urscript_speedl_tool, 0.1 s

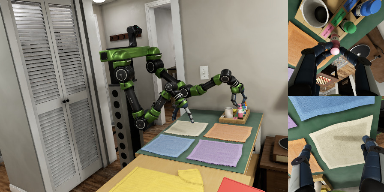R 204 515 1443, 0 100 0, -74 0 68, 126, tips 0 -75 146, 12 74 147, -12 74 147. L 628 484 1528, 9 99 -6, 99 -8 9, 14, tips 0 15 145, 12 -16 147, -12 -15 146. Base. Camera 1437, -3 22 98, 99 12 0

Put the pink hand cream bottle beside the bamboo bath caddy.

speedl(in_tool([0.000, 0.000, 0.000, 0.00, 0.00, 0.00]), a=5) # right
rq_move(0) # right
set_thumb([0.000, 0.000, 0.000]) # right
set_index([0.000, 0.000, 0.000]) # right
set_middle([0.000, 0.000, 0.000]) # right
speedl(in_tool([-0.002, 0.006, 0.016, 0.18, -0.03, -0.02]), a=5) # left
rq_move(255) # left
set_thumb([0.000, 0.000, 0.000]) # left
set_index([0.000, 0.000, 0.000]) # left
set_middle([0.000, 0.000, 0.000]) # left
set_base([0.000, 0.000, 0.00])
